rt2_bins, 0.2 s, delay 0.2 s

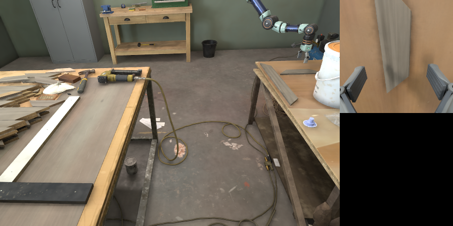R 389 395 101, 0 0 -100, -100 -1 0, 96. Base. Camera 2081 -496 779, -82 -8 -56, -6 100 -6

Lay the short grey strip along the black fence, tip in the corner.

0 128 128 120 128 128 128 0 128 128 128
